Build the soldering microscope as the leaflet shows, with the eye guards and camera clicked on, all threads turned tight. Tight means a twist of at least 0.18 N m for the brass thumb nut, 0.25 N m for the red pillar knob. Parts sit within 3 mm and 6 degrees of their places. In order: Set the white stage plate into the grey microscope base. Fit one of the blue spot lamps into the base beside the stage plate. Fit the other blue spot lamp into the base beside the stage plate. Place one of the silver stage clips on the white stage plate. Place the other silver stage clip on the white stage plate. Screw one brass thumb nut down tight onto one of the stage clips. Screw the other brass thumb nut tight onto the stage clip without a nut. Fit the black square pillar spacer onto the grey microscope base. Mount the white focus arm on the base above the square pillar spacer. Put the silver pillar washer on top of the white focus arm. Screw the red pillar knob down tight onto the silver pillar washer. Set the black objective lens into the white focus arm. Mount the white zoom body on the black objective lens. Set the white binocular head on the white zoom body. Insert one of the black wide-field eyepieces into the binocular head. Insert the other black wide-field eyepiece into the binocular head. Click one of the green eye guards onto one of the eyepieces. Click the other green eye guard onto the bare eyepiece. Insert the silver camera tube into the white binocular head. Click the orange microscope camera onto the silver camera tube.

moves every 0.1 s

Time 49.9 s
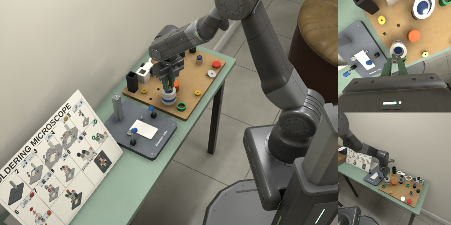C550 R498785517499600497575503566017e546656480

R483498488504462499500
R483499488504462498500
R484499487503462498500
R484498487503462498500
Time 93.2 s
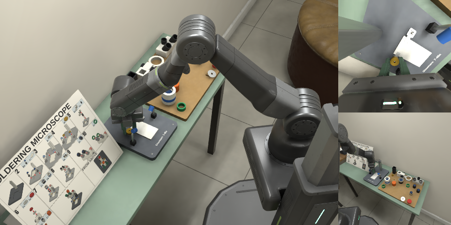C550 R463806481500600500600500499025e519676460

R500499500500534500505
R500499500500509500500
R500499500500483501500
R501499500500463500500
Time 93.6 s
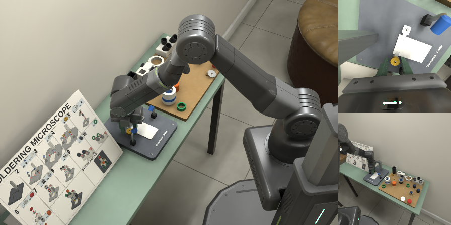C550 R463806481500600500600500498031e519676460

R502499500500455500500
R501500500500453500500
R501500500500453500500
R501500500500453500500
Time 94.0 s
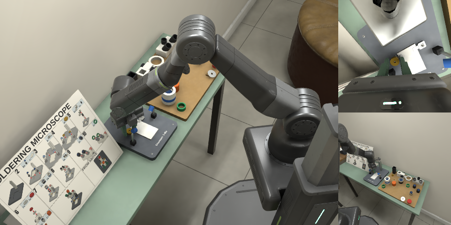C550 R463806481500600500577500564030e519676460

R501499500500453500500
R501499500500453500500
R501499500500453500500
R501499500500456500485
